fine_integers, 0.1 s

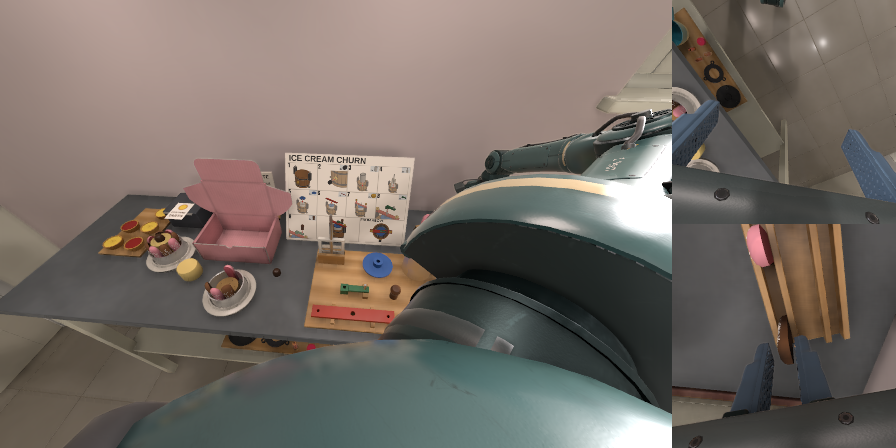R 173 -733 77, -1 -1 -100, 88 -47 0, 20. L 300 230 386, 0 0 -100, 0 100 0, 110. Base. Head -43 45. Camera 89 -56 581, 52 -49 -70, -69 -73 0
17299,-73260,7709,26892,16208,-169,2046,29978,22997,38594,-22,31370,-72,11000,0,0,0,-7557,7797

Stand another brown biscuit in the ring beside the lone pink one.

17368,-73208,7368,26882,16205,-152,2046,29986,22985,38568,-24,31371,-71,11000,17,14,0,-7551,7797
